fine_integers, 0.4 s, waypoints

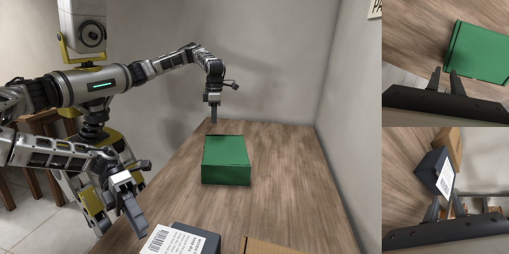R 552 -251 88, 88 -25 -39, 38 -11 92, 30. L 435 275 148, 0 0 -100, 50 -87 0, 24. Base. Camera 844 -466 465, -54 75 -38, 82 57 -3
55161,-25109,8833,16518,12475,8228,3031,43473,27480,14772,-30317,-8149,-16,2366,0,0,0

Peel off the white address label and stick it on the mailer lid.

56715,-24735,8588,16377,12370,8313,3031,43468,27500,14749,-30316,-8153,-14,2366,19,21,2
